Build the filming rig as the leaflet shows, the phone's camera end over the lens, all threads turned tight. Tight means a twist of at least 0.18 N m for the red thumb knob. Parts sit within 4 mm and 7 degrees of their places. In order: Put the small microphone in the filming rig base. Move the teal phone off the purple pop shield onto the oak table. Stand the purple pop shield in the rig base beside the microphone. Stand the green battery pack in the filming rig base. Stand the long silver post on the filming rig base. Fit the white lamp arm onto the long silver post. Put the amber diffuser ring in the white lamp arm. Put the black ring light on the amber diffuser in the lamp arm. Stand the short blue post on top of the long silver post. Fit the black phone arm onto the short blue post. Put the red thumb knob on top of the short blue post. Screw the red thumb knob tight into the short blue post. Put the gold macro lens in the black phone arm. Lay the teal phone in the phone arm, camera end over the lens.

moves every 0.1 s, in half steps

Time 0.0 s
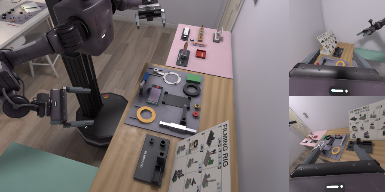C548 R455632352588536531521531407110e353623397 L509609454508522403401511495110e513640579

R498498504 L498498504
R498494504 L498494504
R499482502e501484498 L498484504e501486498
R499468502e501468498 L499468502e500470500
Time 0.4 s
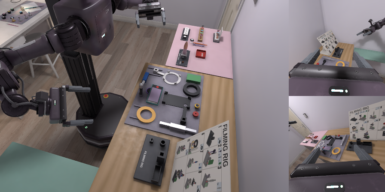C548 R455630352588536531521531407110e353622397 L509606454508522403401511495110e513638579

R498454504e501458498 L498454504e501458498
R498446504e502456496 L498448504e504452495
R498450504e502458496 L498452504e503456497
R498460504e501460498 L498460504e501460498
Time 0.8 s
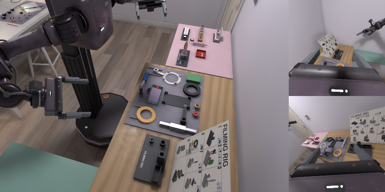C548 R455619353588536531521531407110e353613396 L509596454508522403401511495110e514628579

R499462502e500460500 L498462504e500462500
R499460502e501462498 L498462504e501464498
R498462504e501466498 L498462504e501466498
R498464504e501466498 L497464501e498466499
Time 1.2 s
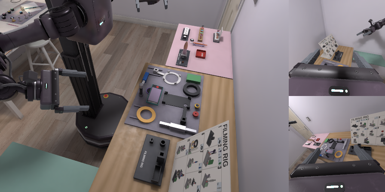C548 R455611353588536531521531407110e353604397 L509588454508522403401511495110e514620579

R497460503e501460498 L497460501e500460500
R497460503e500458500 L498460504e497460501
R498470504e499460502 L498470504e494468504
R498484504 L498486504
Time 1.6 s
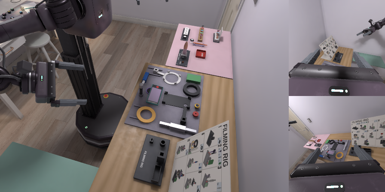C548 R455604353588536532521531407110e353596397 L509581454508522403401511495110e513612579

hold
R499498502
hold
hold
hold
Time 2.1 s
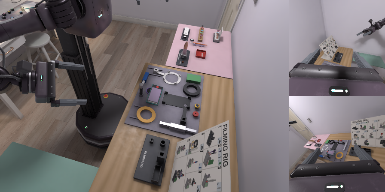C548 R455604352588536531521531407110e353595397 L509581454508522403401511495110e513612579

B500498494
B499493481
B499487466
B498481452
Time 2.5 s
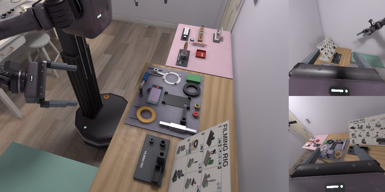C548 R447604349589536527515531406110e347595398 L506581448502521402401511500110e516611571

B498477442
B497475435
B497474431
B496473430
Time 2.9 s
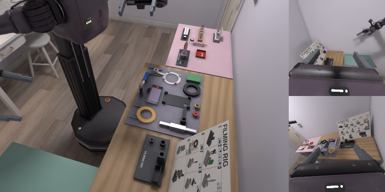C548 R412604335593536509497531405110e324595404 L489581420483522404403511519110e524611541

B496475434
B497478441
B498481451
B499486463
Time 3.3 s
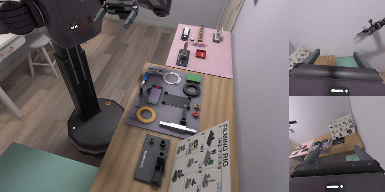C548 R377604330593535492480531407110e304595413 L469581399466522408408512537110e526611512

B499492478
hold
hold
hold
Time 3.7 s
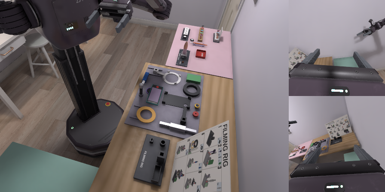C548 R371604330593536488476531408110e300595416 L465581396463522410409511540110e525612506

hold
hold
hold
hold
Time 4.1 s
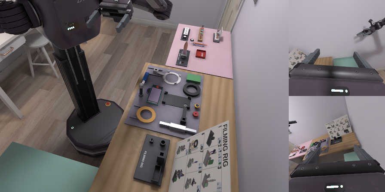C548 R371604330593536488476531408110e300595416 L465581396463522410409511540110e526611505

hold
hold
hold
R516514513500498500500 L511520516503502497460
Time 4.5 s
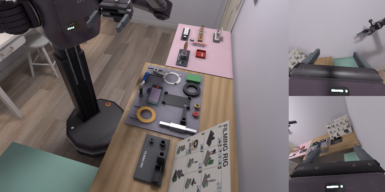C548 R371604330593536488476531408110e300595416 L465581396463522410409511540110e526611506

R533534525501496503500 L523544527508504497460
R547544538503496503500 L538570543513508495460
R555550544503496503500 L550590555517510492500
R557554544503494503500e504526511 L554600561518510493500
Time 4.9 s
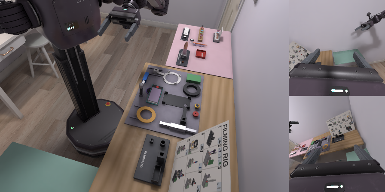C548 R380613336592538492478532408110e301599419 L473595404459532414412511546102e522613523

R556556542503494503500e504524506 L554604561518510493460
R557556540502494505500e504516506 L553604558519512491461
R556556542502494505500e503512503 L553602558519512491500
R556556542503494503500e504512502 L557602560519510491500
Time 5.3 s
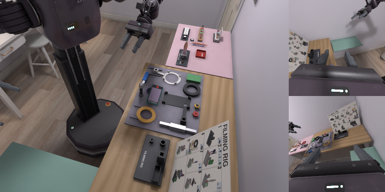C548 R393626345591541497482533408110e301604420 L485618416455546424417510555048e515604543

R556556542503496503500e503510499 L556604562519510491500
R556554542501496503500e501506492 L556604562519512491500
R556554542503494503500e502506486 L556602562521512492500
R554556541502494505500e503506477 L554600561520512494500
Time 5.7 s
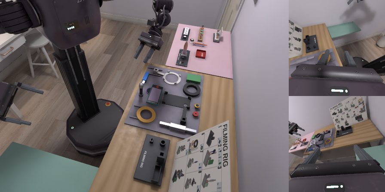C548 R406639354590543501485535408110e302605418 L498641429452559435423506563048e513598548

R554556541502494505500e504504471 L553602558518512493500
R554556541503494503500e504502467 L550604557519510491500
R554554541503494503500e507506459 L540600548517510490500
R554554541501494503500e511508455 L515580522511508494500
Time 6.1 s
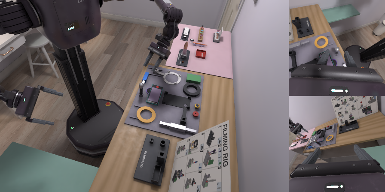C548 R419651363589546506488537408110e303607411 L509664441451570448428501570048e514604546

R554554541501496503500e515502445 L493556495
R555556539502496505500e517478422 L489530491503500497500
R553556538502494505500e526456396
R551554538503494503500e543440377
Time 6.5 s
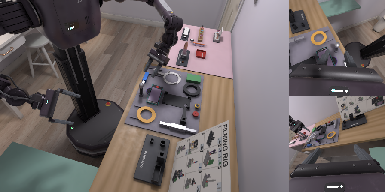C548 R432664371587548511491537408110e307602394 L508672440451572451429500571048e514609543

R549552537503496503500e567434366 L499498502500500500500
R544546534501496503500e584446377
R538540532502496501500e584470403
R525522522
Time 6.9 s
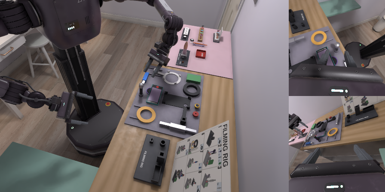C548 R442674378585550515493539408110e323592369 L508672440451572451429500571048e514609543

hold
hold
hold
hold
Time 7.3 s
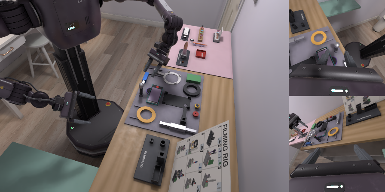C548 R443675380586550515493539408110e325591367 L508672440451572451429500571048e514609543

R500500500
L495504496
L484518487
L473532477
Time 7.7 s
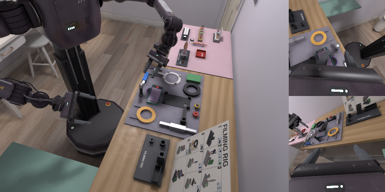C548 R443675379586550515493539408110e326591366 L507674439451572451429500571048e514611542

L467542470498502499500
L468544469
L469540471
L473532477
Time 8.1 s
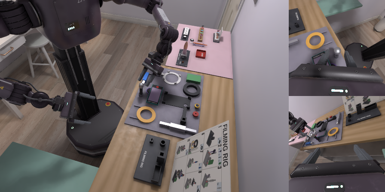C548 R443675379586550515493539408110e326591366 L500683432451572451430501571048e514619536

L482522486
L490514493
L495506498
hold
